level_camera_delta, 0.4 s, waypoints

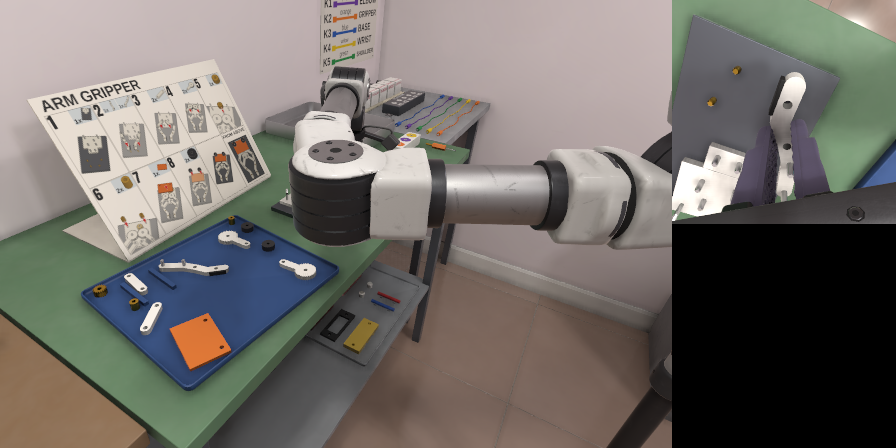R 27 405 731, 0 100 -1, 7 -1 -100, 13. Base. Camera 467, 2 53 85, 100 -4 0

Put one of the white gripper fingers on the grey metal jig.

R504516505501508501487 B500500500
